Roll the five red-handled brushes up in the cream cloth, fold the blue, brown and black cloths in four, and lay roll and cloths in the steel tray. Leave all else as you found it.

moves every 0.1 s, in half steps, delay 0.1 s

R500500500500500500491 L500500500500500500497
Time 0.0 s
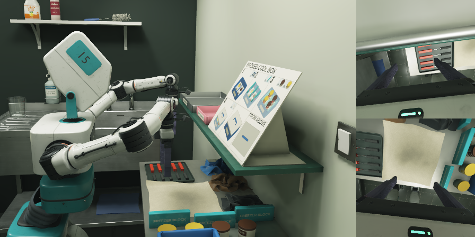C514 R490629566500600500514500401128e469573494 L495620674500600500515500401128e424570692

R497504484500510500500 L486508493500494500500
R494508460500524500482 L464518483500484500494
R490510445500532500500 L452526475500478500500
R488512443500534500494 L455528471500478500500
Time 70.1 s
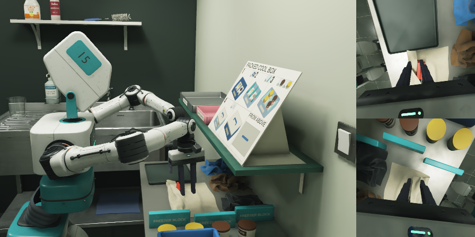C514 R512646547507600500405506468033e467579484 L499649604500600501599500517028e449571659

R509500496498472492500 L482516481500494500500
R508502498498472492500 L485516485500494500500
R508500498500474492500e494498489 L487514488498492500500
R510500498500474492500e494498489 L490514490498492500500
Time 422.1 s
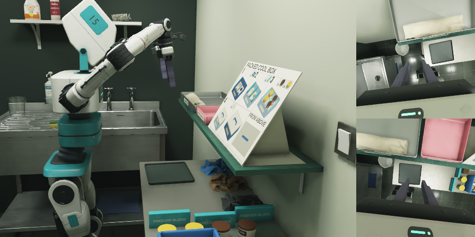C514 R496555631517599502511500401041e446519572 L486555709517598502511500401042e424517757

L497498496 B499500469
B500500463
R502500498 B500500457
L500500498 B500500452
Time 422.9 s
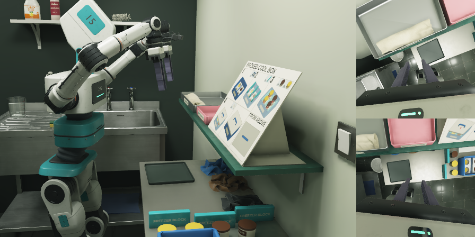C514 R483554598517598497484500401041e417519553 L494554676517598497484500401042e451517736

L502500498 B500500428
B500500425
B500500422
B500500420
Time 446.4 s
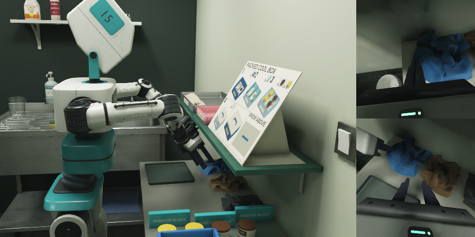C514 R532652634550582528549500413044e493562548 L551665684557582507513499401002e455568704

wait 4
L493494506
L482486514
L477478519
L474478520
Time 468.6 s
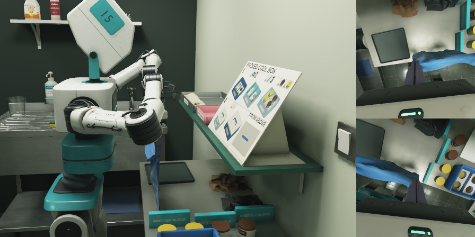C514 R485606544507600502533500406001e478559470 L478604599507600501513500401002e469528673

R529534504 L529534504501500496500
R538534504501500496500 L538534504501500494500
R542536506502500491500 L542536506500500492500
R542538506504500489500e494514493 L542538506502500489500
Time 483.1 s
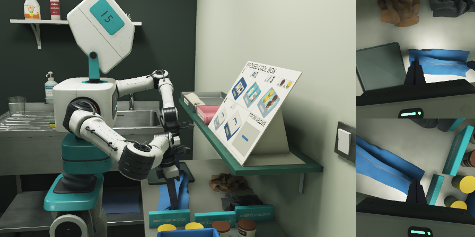C514 R500657544516599505527500404001e473583467 L504646599514599502513500401002e481552666

R528478508501500494500 L540476508501500487500
R530480508501500494500 L540478506501500487500
R524486505503500493500 L532482506501500487500
R515490503503500493500 L519488504502500489500
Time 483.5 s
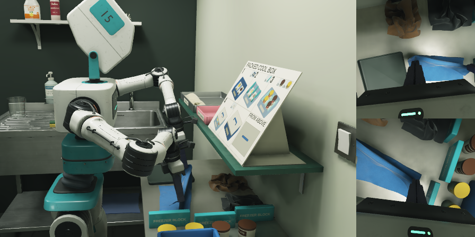C514 R507652545521598506527500404001e475581469 L512641601523597503513500401002e480549667

R502496502500500498500 L502496502501500496500
R490502500498500502500 L485502499501500504500
R479506498499500504500 L469506500500500508500
R471508496499502504500 L457506499498500511500
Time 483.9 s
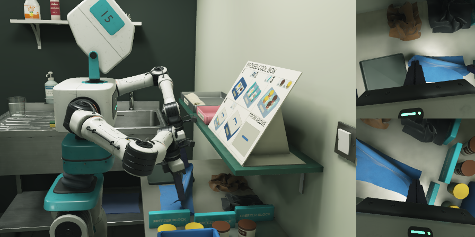C514 R506652546522597506527500404001e475581469 L512640601524597503513500401002e480548667

R468510494499502504500 L454508497498500511500
R471512496499500504500 L456510497498500511500
R474514495499500506500 L460514496500498508500e502500498
R477514497497500507500 L463518498500500508500
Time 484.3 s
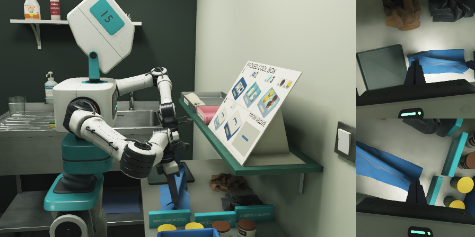C514 R500654545519598505526500404001e473582468 L502642600517598502513500401002e479549668

R479518496 L465524497500500508500
R481520498499500504500 L465530499500500508500
R485520497499500504500 L471532498500500508500
R487520497499500504500 L475532499498500509500
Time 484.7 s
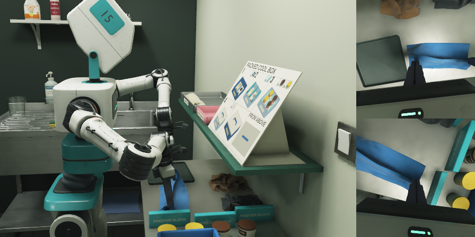C514 R495658544515599504526500403001e473584467 L494648600512599502513500401002e480551668

R489520498 L480530500
R491518498 L482530500499500504500
R493518497 L482530500
R495518497 L486530501500500502500
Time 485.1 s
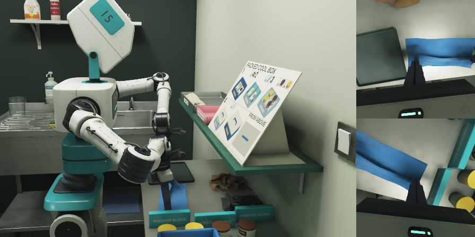C514 R493662543514599503526500404001e472585467 L490654600507600501513500401002e481555668

R496514499 L490524500500500502500
R498508498 L494516499499500504500
R498504498
hold
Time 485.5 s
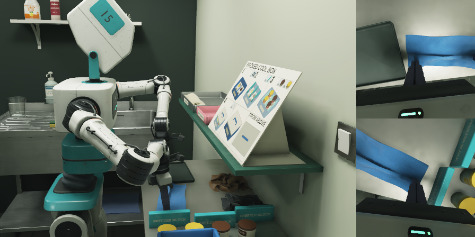C514 R492665543514599504526500404001e471587467 L488659600505600500513500401002e482559667

R500500500
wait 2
L500500500500500500540
L500500500500500500540
L500502500500500500540
L500502500500500500540
L500500500500500500540
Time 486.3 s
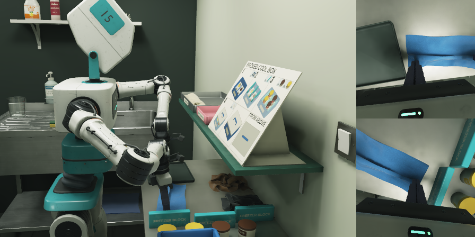C514 R492665543514599504526500404001e471587467 L488659600505600500513500401008e482559667

L500500500500500500530
hold
hold
hold
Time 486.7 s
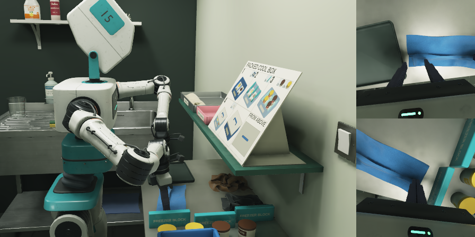C514 R492665543514599504526500404001e471587467 L488659600505600500513500401060e482559667

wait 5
R500500500500500500510 L500496502
L502494502
R500498498500500500521 L503490504
L505484505
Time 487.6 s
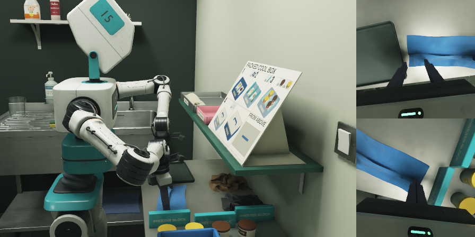C514 R492665543514599504526500404007e471587467 L488658600505600500513500401060e482559668

R502490498500500500507 L506478507
R504476497 L508474507
R504460497500500500503 L512468508
R504446499 L512462510
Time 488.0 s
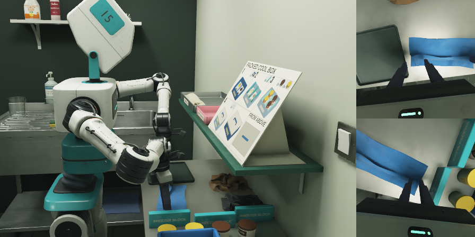C514 R493660542514599504526500404028e471584466 L490652602505600500513500401060e480555670

R506446501 L512466508e492474510
R504456499 L509474506
R502474498 L505484505
R502488500 L502492502
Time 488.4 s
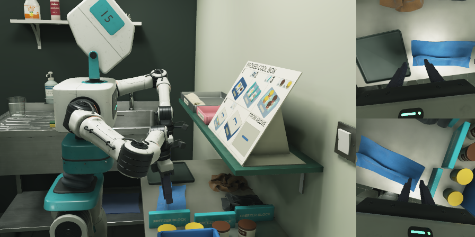C514 R494650542514599504526500404028e472581466 L492646603505600500513500401060e479551672

R500498500500500500503
hold
hold
hold
hold
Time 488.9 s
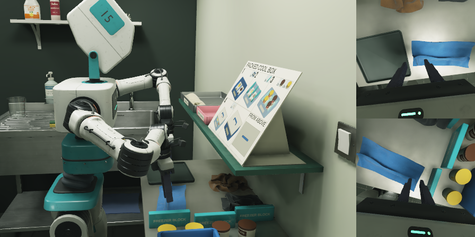C514 R494650542514599504526500404028e472580465 L492646603505600500513500401060e478551672

hold
hold
R505490487500502500500 L503504487500504500497
R511480473500506500503 L505506474500508502495
R515472462500508498500 L507506464500510502500
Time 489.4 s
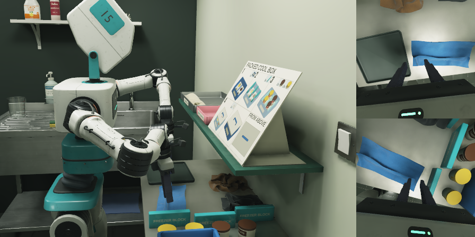C514 R494649541514599504526500403031e471580465 L492646602505600500512500401060e479551671

R517466456500508498500 L509508457500510502500
R516464452500508498500 L511510453500508502500
R518464449502508498504 L508510451498508502496
R520464451502506498500 L508512451498510502500
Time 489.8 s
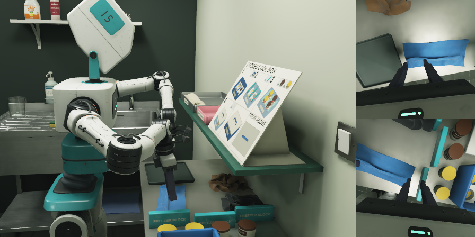C514 R498642532515599503520500402034e464575458 L494648593503600501505501400055e483554662

R521464453500506498500 L510514451498510502497
R518468457500508498500 L509514453498508502500
R517470462500508500500 L507518456500508502500
R518474468 L506526458
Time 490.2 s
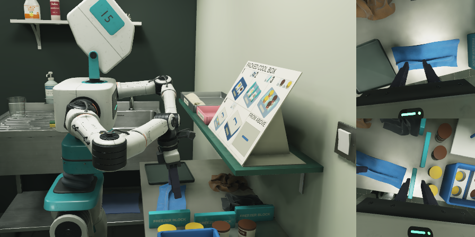C514 R502634522517599503515500401038e456571453 L496651583500600500498500400048e485558653

R519478472500502500503 L504534460
R514484477 L503540467
R511486483 L502540473
R507492492 L501532485
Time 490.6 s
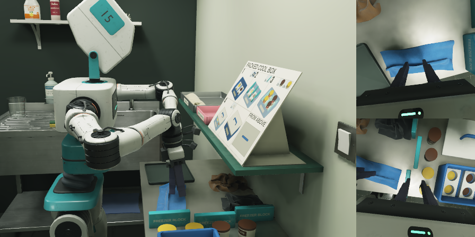C514 R505629515517599503513501401038e453569451 L497658574500600501496501400048e486564643

L501524496
L500518500
L500516500
L500516500
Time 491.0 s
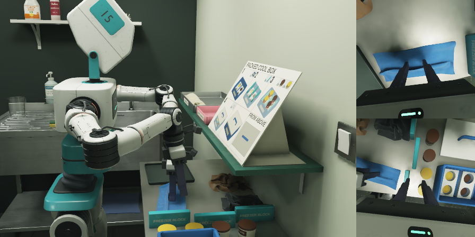C514 R506628514517599503513500401041e452569451 L497664573500600500496500400048e486568641

L500514500
L500508500
L500504502
L500502502500500500497
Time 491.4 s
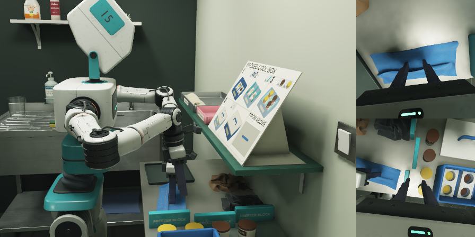C514 R506628514517599502513500401041e452569451 L497667572500600500496500400048e486569640

L500502500500500500492
hold
hold
hold
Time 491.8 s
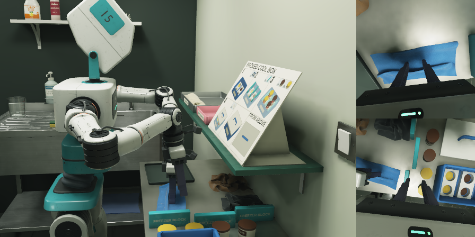C514 R506628514517599502513500401041e452569451 L497667572500600500496500400040e486569640

L500502500500502500496
hold
hold
L500502502500500500495
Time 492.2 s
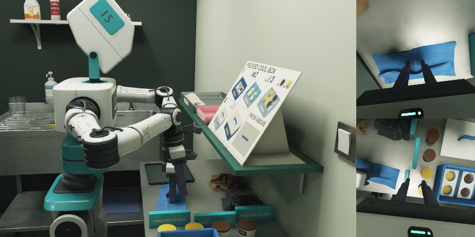C514 R506628514517599502513500401041e452569451 L497667572500600500495500400036e486569640

hold
hold
L500502500500500500494
hold
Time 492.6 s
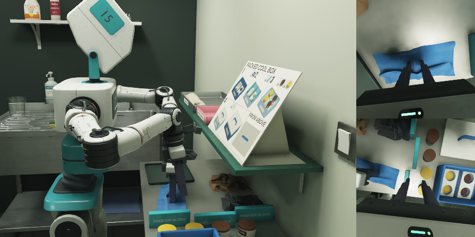C514 R506628514517599502513500401041e452569451 L497667572500600500495500400031e486569640

L500502500500498500495
hold
hold
L500502500500500500495
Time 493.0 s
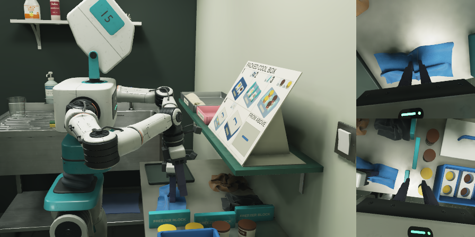C514 R506628514517599502513500401041e452569451 L497667572500600500496500400020e486569640

hold
L500502500500500500495
hold
L500502500500500500495
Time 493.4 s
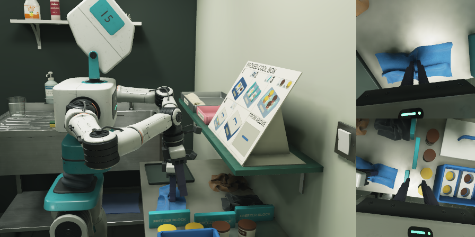C514 R506628514517599502513500401041e452569451 L497667572500600500496500400012e486569640

hold
L500502500500500500495
L500502500500500500495
L500502500500500500495
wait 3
L500488500
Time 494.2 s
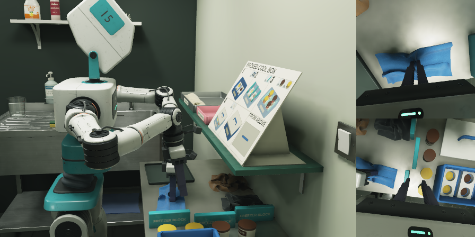C514 R506628514517599502513500401041e452569451 L497667572500600500496500400010e486569640

L500474500
Re500502500 L500460500e501470504
Re500492498 L500454500
L500452500500502502500
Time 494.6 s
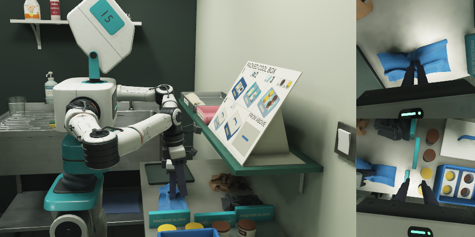C514 R506628514517599503513500401041e452568451 L497660573501600500496500400009e486564642

L500456500
L500466500
L500478500
L500488500
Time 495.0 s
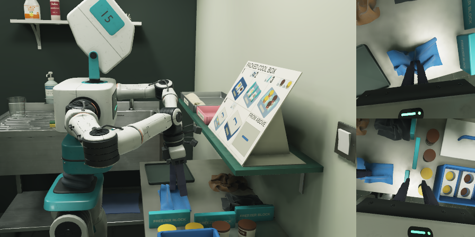C514 R506628514517599503513500401041e452568451 L497652573500600500495500400009e486560643

hold
hold
hold
hold
L500486500
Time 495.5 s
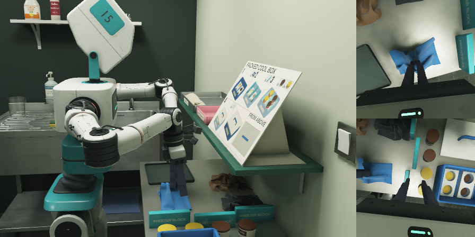C514 R506628514517599502513500401041e452568451 L497651573500600500495500400009e486560643

L500470500
L500458500
L500454500
L500450500
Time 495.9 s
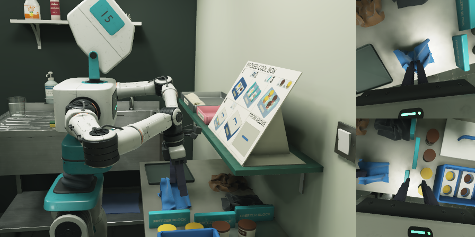C514 R506628514517599502513500401041e452568451 L498643572500600500495500400009e486555644

L500448500
L498450500
L500452500
L498456502
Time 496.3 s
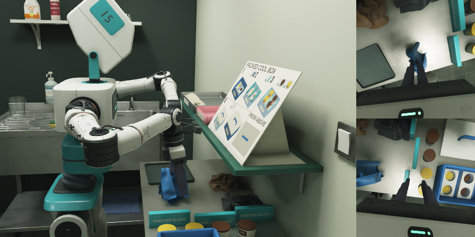C514 R506628514517599502513500401041e452568451 L497633573500600500495500400009e485551645

L499456504
L498458509
L496460509e492472510
L495470507
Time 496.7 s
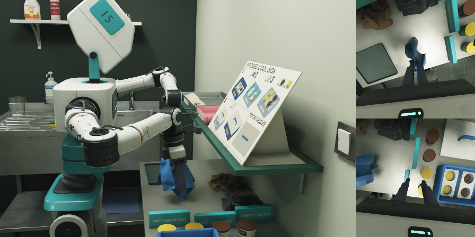C514 R506628514517599502513500401041e452568451 L497622574500600500495500400009e483545647

L497480507
L499490504
hold
hold
